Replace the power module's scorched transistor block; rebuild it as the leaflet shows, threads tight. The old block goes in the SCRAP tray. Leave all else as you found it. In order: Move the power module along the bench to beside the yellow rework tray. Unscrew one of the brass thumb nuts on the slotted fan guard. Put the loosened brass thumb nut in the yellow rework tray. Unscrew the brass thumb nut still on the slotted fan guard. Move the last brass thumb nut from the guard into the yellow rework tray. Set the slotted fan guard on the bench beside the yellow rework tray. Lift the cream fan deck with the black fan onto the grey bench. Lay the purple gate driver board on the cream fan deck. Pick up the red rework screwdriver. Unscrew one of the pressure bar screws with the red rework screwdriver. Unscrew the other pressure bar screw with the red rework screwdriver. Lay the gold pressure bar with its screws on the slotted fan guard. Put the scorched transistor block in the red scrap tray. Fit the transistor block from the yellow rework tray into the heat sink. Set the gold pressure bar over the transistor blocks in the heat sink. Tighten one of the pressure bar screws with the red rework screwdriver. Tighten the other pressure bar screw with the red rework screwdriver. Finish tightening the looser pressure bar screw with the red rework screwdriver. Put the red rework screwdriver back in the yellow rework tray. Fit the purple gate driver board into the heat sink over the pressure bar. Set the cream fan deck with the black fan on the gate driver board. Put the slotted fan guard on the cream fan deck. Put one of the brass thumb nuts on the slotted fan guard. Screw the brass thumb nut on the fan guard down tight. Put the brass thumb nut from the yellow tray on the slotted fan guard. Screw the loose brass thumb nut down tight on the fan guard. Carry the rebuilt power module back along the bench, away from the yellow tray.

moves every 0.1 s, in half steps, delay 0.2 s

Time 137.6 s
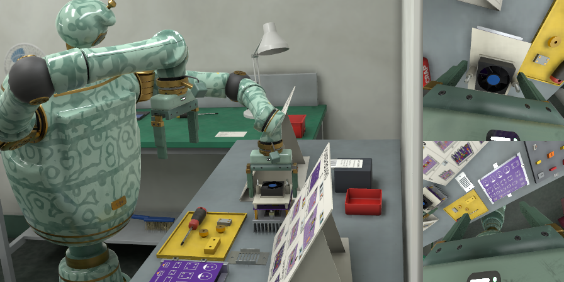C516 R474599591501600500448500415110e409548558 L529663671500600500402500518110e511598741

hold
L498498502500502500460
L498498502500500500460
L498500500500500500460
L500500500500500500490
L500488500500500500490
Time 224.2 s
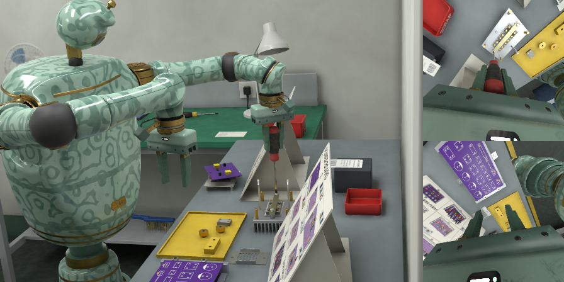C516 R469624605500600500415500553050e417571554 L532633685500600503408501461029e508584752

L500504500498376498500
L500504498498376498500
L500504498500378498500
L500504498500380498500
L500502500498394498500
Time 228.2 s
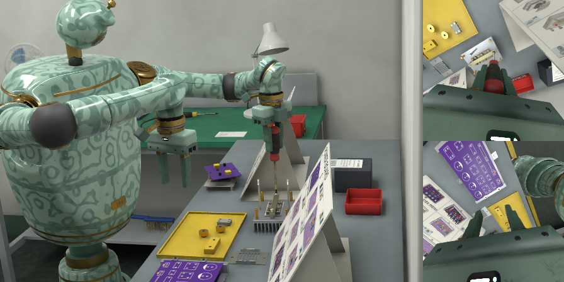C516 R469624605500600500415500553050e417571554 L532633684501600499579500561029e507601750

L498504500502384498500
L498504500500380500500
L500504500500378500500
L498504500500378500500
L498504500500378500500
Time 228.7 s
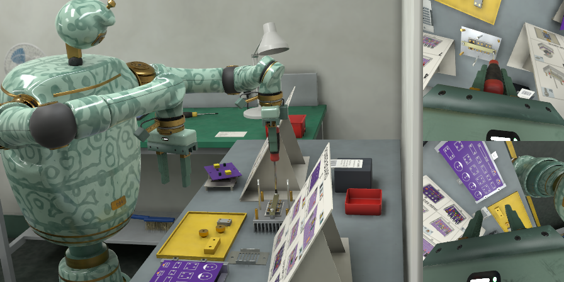C516 R469624605500600500415500553050e417571554 L533633685503600500504500600029e507595751

L498504500498378498500
L498504500498378500500
L498504498498378500500
L498504498498378500500
L498504498500378498500
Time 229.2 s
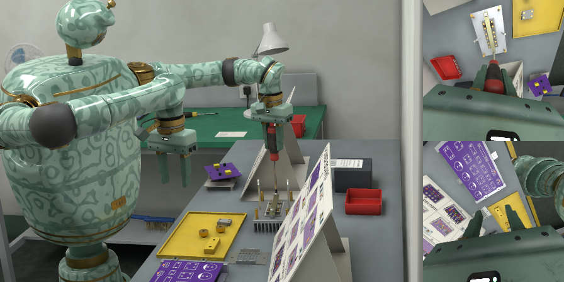C516 R469624605500600500415500553050e417571554 L533633685502600502413501550029e508588752

L498504498498378498500
L498504498498378498500
L500504498498378498500
L500504498498376498500
L500504498498376498500
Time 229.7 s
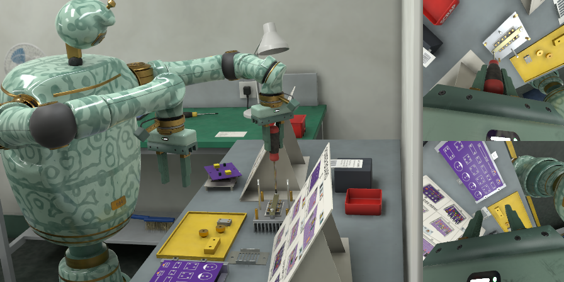C516 R469624605500600500415500553050e417571554 L532633685499600503415501447029e508583751

L500504498498378498500
L500504498498378498500
L500504498498380498500
L500502498500388498500
L500494500498424498500
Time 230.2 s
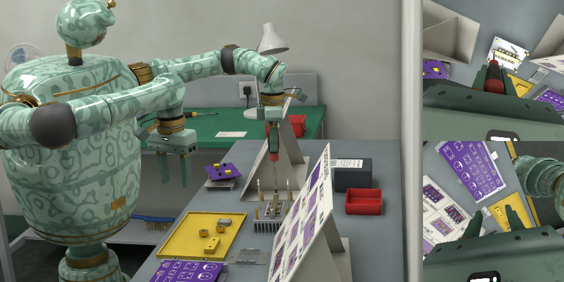C516 R469624605500600500415500553050e417571554 L532633685498600501508501400029e508579752

L500486500
L500486500498530500500
L498492500500580500500
L498498500500606500500
L500500500500616500500
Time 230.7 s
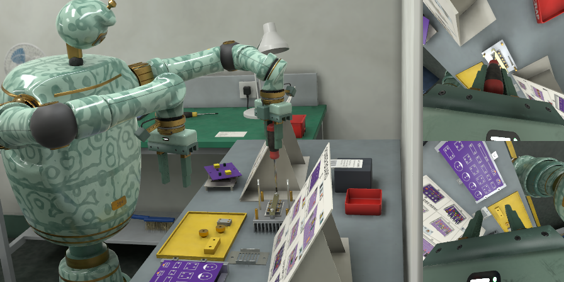C516 R469624605500600500415500553050e417571554 L532631684498600499550500414029e507576753

L500500502500620502500
L500498502500618502500
L500498500498618502500
L500500500498620500500
L500500500500620500500
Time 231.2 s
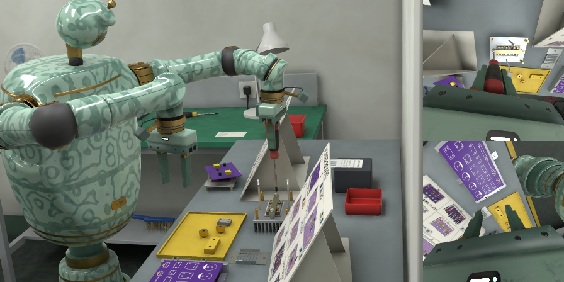C516 R469624605500600500415500553050e417571554 L532631685498600501452500412029e508581752

L500498502500618500500
L500498500500620502500
L500500500500620500500
L500500500498620500500
L498498500498616500500
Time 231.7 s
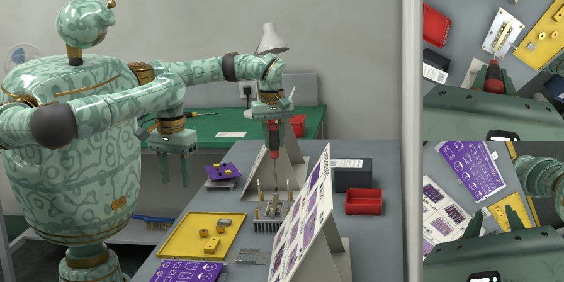C516 R469624605500600500415500553050e417571554 L533631685500600502400500501029e508585751

L498498500500604502500e500526498
L500500500500586500500
L500500500500550500500
L498498500500518500500
hold
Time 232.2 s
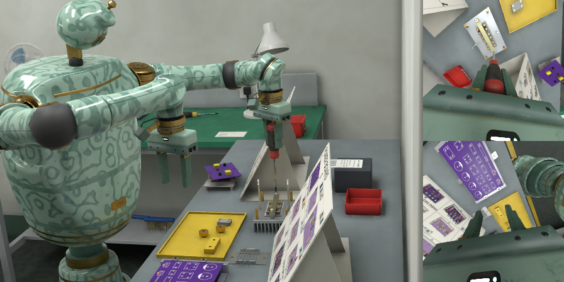C516 R469624605500600500415500553050e417571554 L533631684502600501444501583029e508592751

hold
L498502500
L498506502
L498510504500498500500
L498510502500494500500
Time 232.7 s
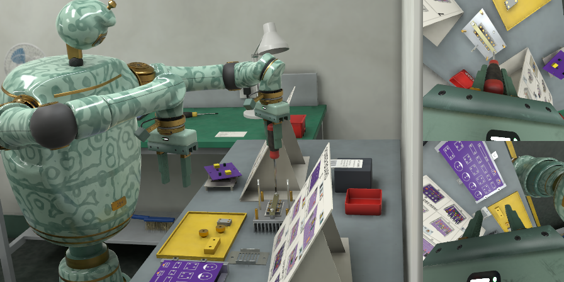C516 R469624605500600500415500553050e417571554 L533631684502600501451500587029e508592751

L498506500500482500500
L498504500500472500500
L498504500500478500500
hold
hold
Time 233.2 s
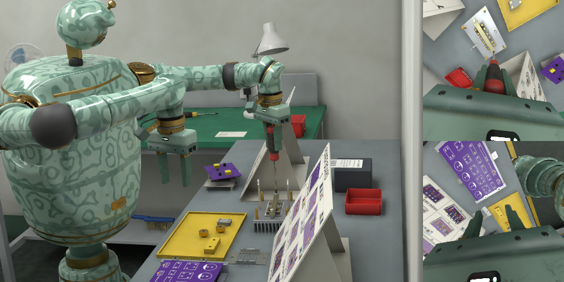C516 R469624605500600500415500553050e417571554 L532633685502600501442501581029e508592752

L498504500500464500500
L498504500500426500500
L498504500498400500500
L498504502498388500500
L498504500498382500500
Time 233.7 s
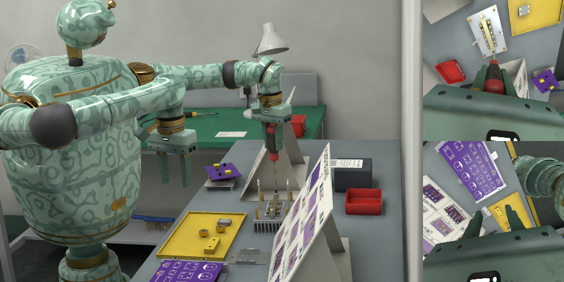C516 R469624605500600500415500553050e417571554 L532633685502600502421501561029e508590752

L498504500500380500500
L498504500500382500500
L500504500500380500500
L500504500500380500500
L498504500500384500500
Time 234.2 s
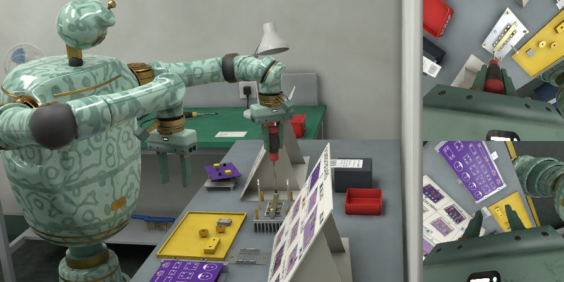C516 R469624605500600500415500553050e417571554 L532633685500600502407501464029e508585752

L498504500500396498500
L498504500500416498500
L500504500500450500500
L500504502500480500500
hold
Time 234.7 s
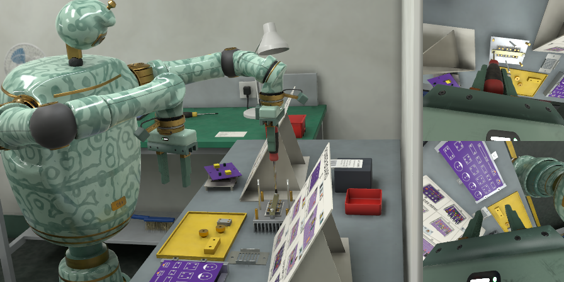C516 R469624605500600500415500553050e417571554 L532633685498600501476501403029e508581752

hold
R489502477500504500500 L500480500
R473504447500508500500 L500454500500500500500
R455504416500512500500 L498430498
R444506397500514500500 L498420498
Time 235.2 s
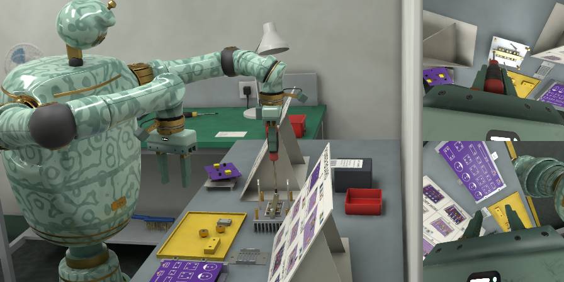C516 R468624604500600500416500554050e416571553 L532632685498600501484500401029e508580753

R442508389500516500500 L498410498
R442508387500518500500 L494408492500502500500
R440506385500518502500 L468430466500506500500
R436508385498518502500 L438460435500510500500
R430508390498518500500 L419482414500514500500
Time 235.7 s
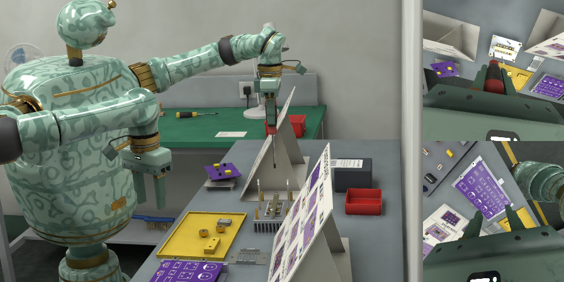C516 R456626578501600501424500565050e391573542 L531611684498600500484500401029e507570751

R422508396498520500500 L415494410500514500500e516482429
R409506409500522502500 L413498408498516500500
R398506421500522502500 L413500409498516500500
R387506438498522500500 L413498408498516500500
R379506452498524500500 L413498406498514500500
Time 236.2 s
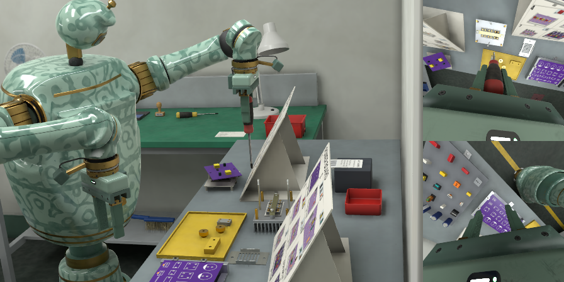C516 R436628550501600501436500577050e364576540 L512605664499600501472501404029e510563735

R374504473500524502500 L413498408498514500500e493484398
R371502487500522502500 L415498408498516500500e486488397
R370502497498522502500 L417500410498516500500e480494397
R370500503500522502500 L419498412496514498500e473494397
R372500507500520502500 L434500431496510498500
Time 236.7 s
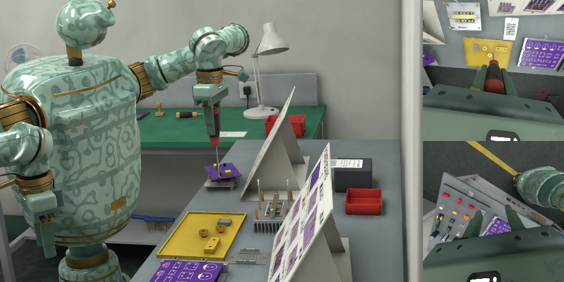C516 R405630539501600500453500588050e334585550 L490605640499600501459501409029e509558709

R378500506500520502500e416524587 L453498452498508500500
R404500505500516502500e440518571 L477498475
R434500504500512502500
R466498502
hold
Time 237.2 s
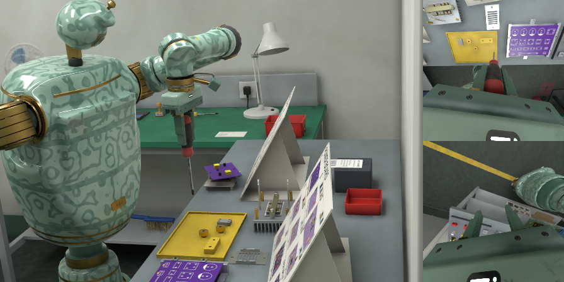C516 R374631540501600500470500595050e311593571 L475605625500600501451501413029e503557691

hold
R500500500
hold
hold
B500502503
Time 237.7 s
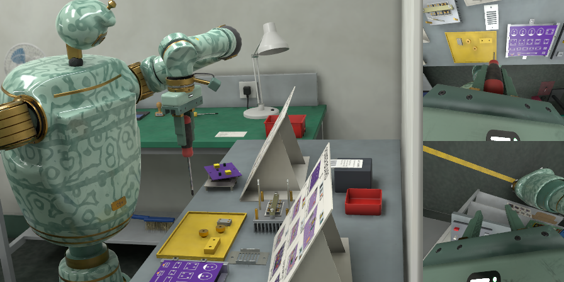C516 R370631540500600500472500596050e308593574 L475605624500600500451500413029e503557691

B499506513
B498513527
B497520541
B495526553
B494531563
B493535571
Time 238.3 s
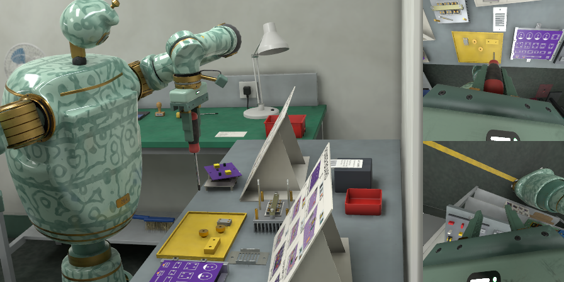C516 R382631543500600500465500594050e318593573 L480605635500600500458500409029e504557704

B493537575
B493538577
B493537575
B493535571
B494530563
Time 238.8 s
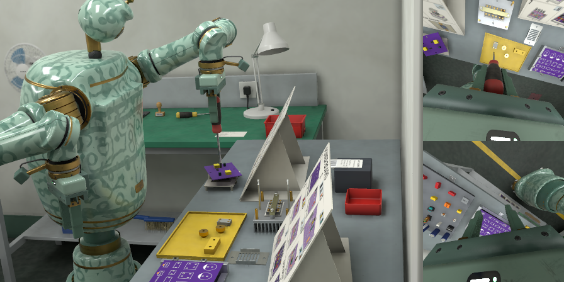C516 R421631563500600500443500582050e352593575 L494605677500600500482500402029e499557749

B495525552
B497520540
B498513526
B499506513
B502504510
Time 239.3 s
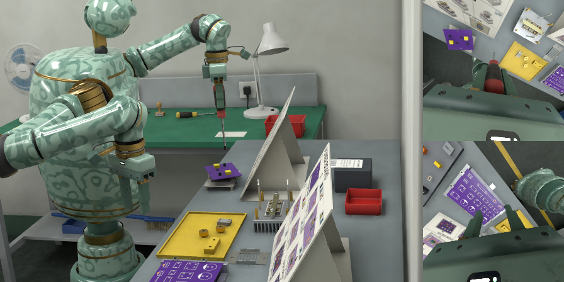C516 R449630587500600500427500568050e379593584 L496605713500600500503500400029e487557784

B506508519
B510514533
B513519547
B516523558
B518527567
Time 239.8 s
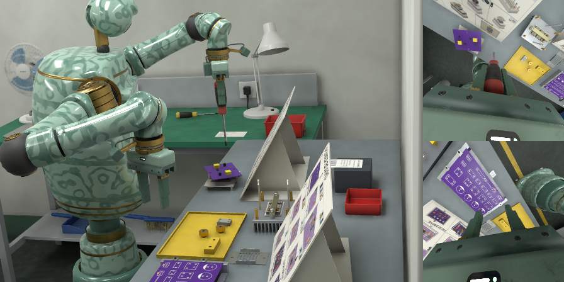C516 R460631595500600501422500562050e390593588 L498605724500600501511501401029e483557795

B519530572
B520532576
B520532576
B519530573
B518528567
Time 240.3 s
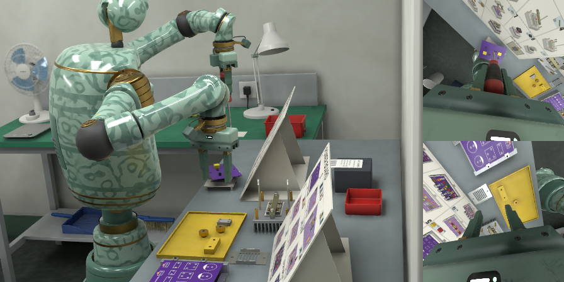C516 R496631629500600500409500542050e430593605 L502605763500600500534500406029e470557829

B515524558
B512519546
B509513533
B506508518
hold
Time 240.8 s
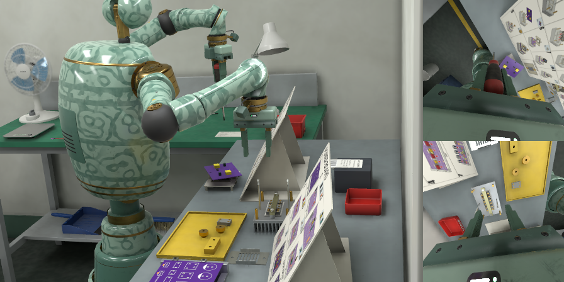C516 R521630668500600500402500520050e462593629 L496605800500600500554500416029e450557856

hold
hold
hold
hold
hold
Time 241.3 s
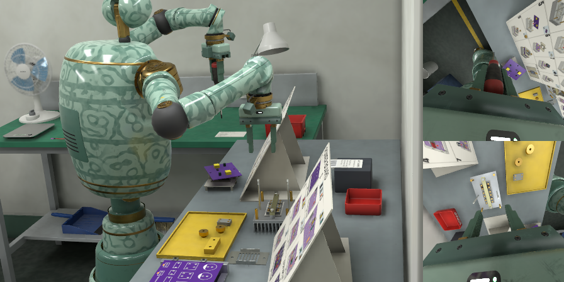C516 R524631674500600500401500517050e466593633 L495605805500600500557500418029e447557860

hold
E498500
E485500
E461499
E430499
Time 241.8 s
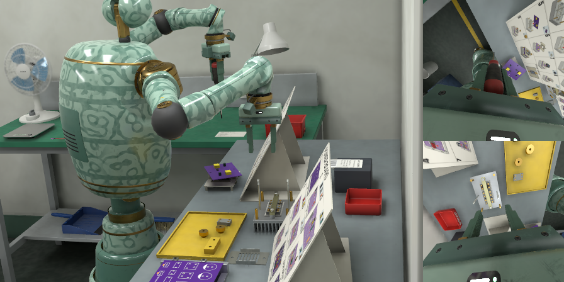C516 R524631674500600500401500517050e466593633 L495605805500600500557500418029e447557860

E398499
E370500
E350500
E340499
E338499
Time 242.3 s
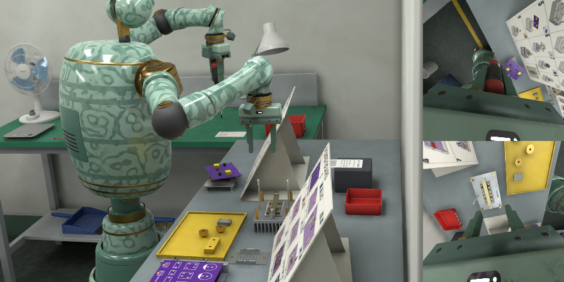C516 R524631674500600500401500517050e466593633 L495605805500600500557500418029e447557860

E347499
E365499
E391500
E424500
hold
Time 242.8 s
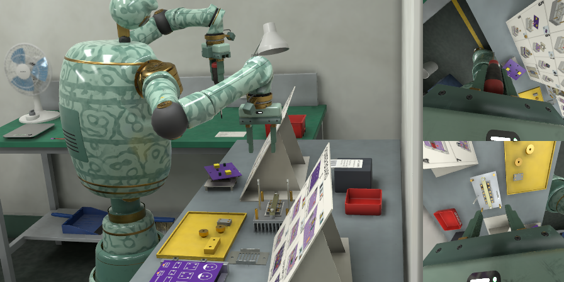C516 R524631674500600500401500517050e466593633 L495605805500600500557500418029e447557860

hold
hold
hold
hold
hold
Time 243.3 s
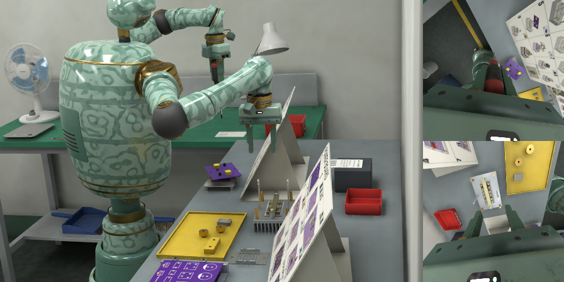C516 R524631674500600500401500517050e466593633 L495605805500600500557500418029e447557860

hold
R517522495500502500475
R534546492
R532568493500502500500
R520574496e504524505
R508560499
R502540499
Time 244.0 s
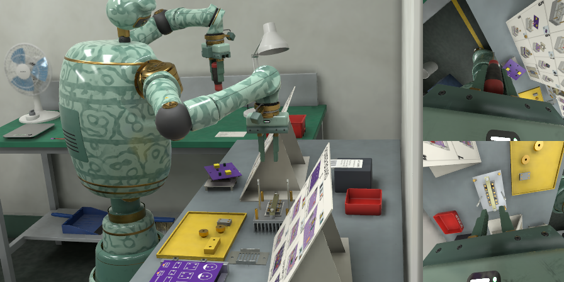C516 R529639672499600500402499519025e469594633 L495605805500600500557500418029e447557860

R500520500
R500506500
hold
hold
hold
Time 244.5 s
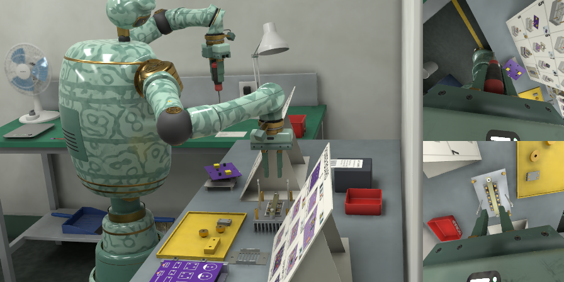C516 R530649672500600500402500519025e469597634 L495605805500600500557500418029e447556860

hold
R498522501
R498544501
R498550501e499516503
R498542501e499514503
R499538498e499512503
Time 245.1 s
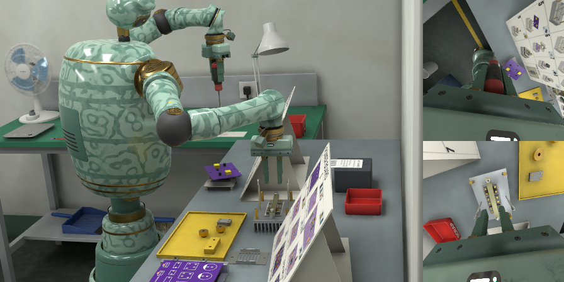C516 R530654672500600500402500519025e468598634 L495605805500600500557500418029e447556860

R499534498499498498500e502510504
R497534499e500502500
R498534501e506490500
R500534500e511486500
R500530500e511488500
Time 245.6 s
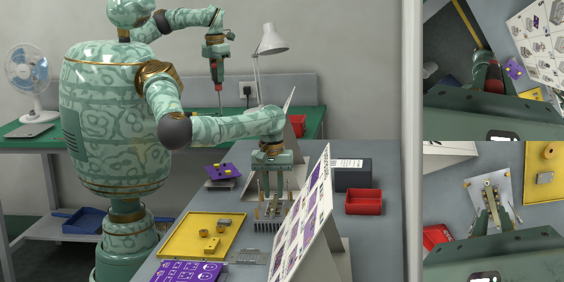C516 R530665672500600500402500518025e468601635 L495605805500600500557500418029e447557860

R499518498e506490500
Re502494499
hold
R498498501
R498498501500500500475
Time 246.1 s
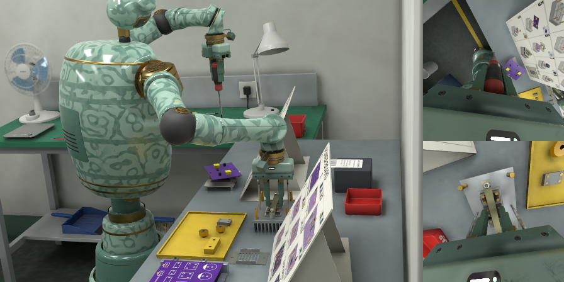C516 R530670672500600500402500518025e470598634 L495605805500600500557500418029e447557860

hold
hold
hold
R500498500
R500488500
R500478500
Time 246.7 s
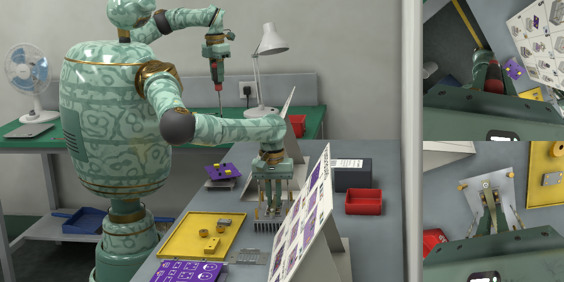C516 R530670672500600500402500518013e470598634 L495605805500600500557500418029e447557860

R498472501
R498474501
R500482500
hold
hold
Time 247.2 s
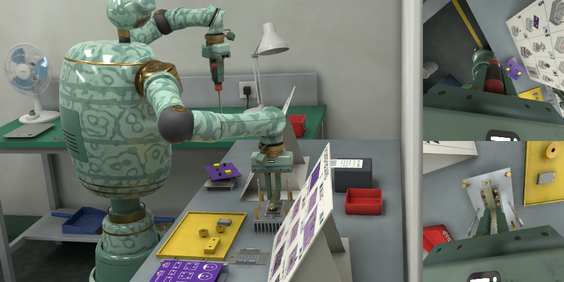C516 R530664672500600500402500518013e470596634 L495605805500600500557500418029e447557860

hold
R500474500e496502500
R500446500e492494497
R498424501e497484497
R497418499e498482496
R494418485e489484494
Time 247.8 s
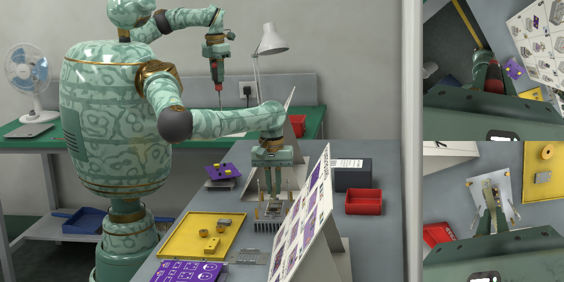C516 R530659672501600500402501518013e469596634 L495605805500600500557500418029e447557860

R485430465501502502500
R471458432
R458486405e422490494
R451498390500502500500e415494499
R451498388e421492503
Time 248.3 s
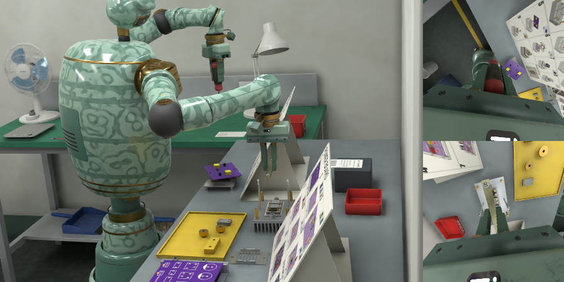C516 R527641665500600501402500519013e462591632 L495605805500600500557500418029e447556860

R452498388498502501500e432484505
R452502388497502499500e442486507
R454516391497504499500e449494508
R456538401e466508508
R466570425e479526507
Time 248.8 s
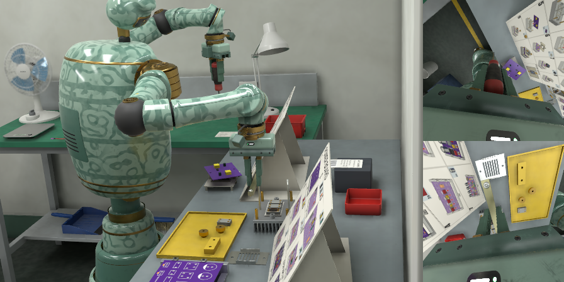C516 R515641636500600501402500520013e442589633 L495605805500600500557500418029e447557860

R477596451e490542507
R488612477e500550506
R497612493e512542503
R500594500e517520499
R498574501500500500500e516510497
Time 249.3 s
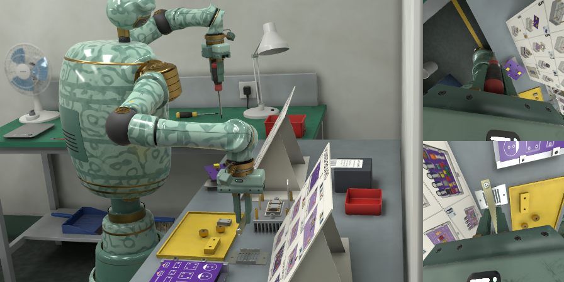C516 R508661619500600500402500522013e437596635 L495605805500600500557500418029e447557860

R498548501e513506499
R500530500e508504499
R500514500e504500498
R498504501500500500512
hold
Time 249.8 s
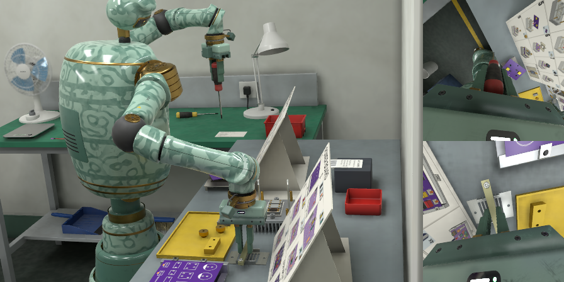C516 R508678619500600500402500522013e441600635 L495605805500600500557500418029e447557860

hold
hold
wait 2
R500472500
R500442500
R500420500e488458497
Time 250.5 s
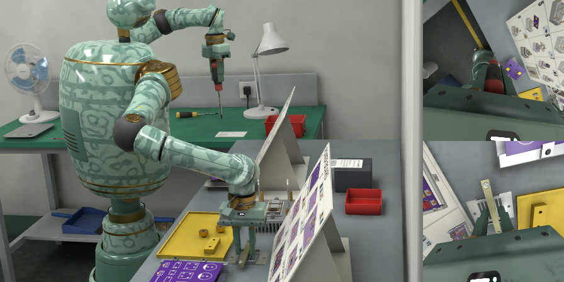C516 R508679619500600500402500522025e441600635 L495605805500600500557500418029e447557860

R501410502e490460498
R503408507500500500500
R508410518
R520420542
R533434567500498500500e516476496
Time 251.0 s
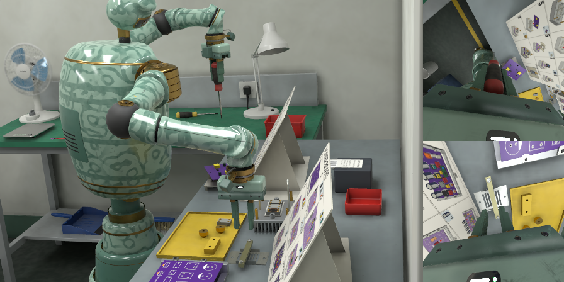C516 R508659619500600500402500522025e438589634 L495605805500600500557500418029e447557860

R543460592e532494493
R550482607500498500500e551506492
R554496616e566512492
R555500616503496501519e580514494
R552504613e586514498
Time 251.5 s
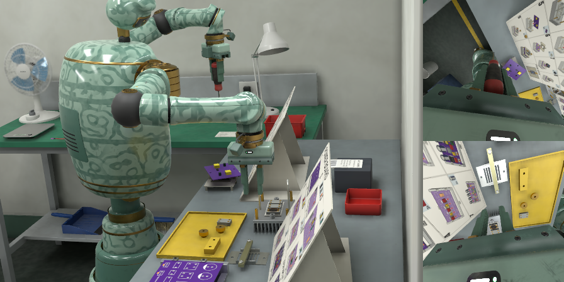C516 R516645638500600499402501520025e444584633 L495605805500600500557500418029e447557860

R547514602500498500500e583512502
R527544564e556520504
R510574524
R499586503
R497578499
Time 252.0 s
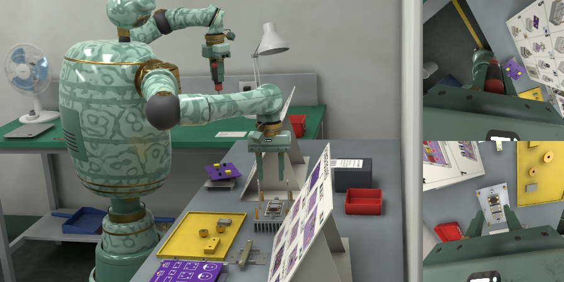C516 R529649664500600499402500519044e464587632 L495605805500600500557500418029e447557860

R497560499e505520502
R499540498e503516501
R499518498
hold
R497500499
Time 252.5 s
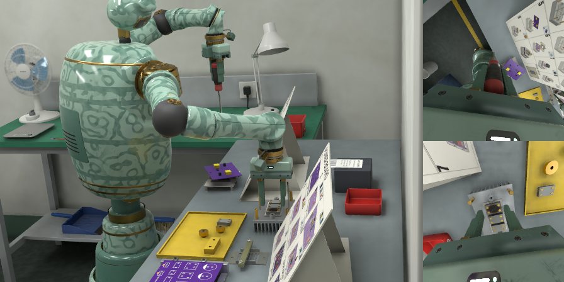C516 R529667665499600500402500519044e467592633 L495605805500600500557500418029e447557860

hold
hold
R497508499
R497516499
R498518501
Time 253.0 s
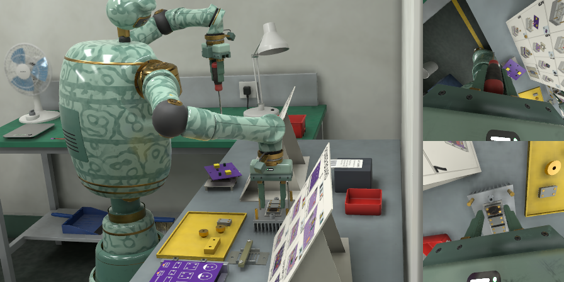C516 R529668664500600500402500519044e467592633 L495605805500600500557500418029e447557860

R500516500
R500510500
hold
hold
hold
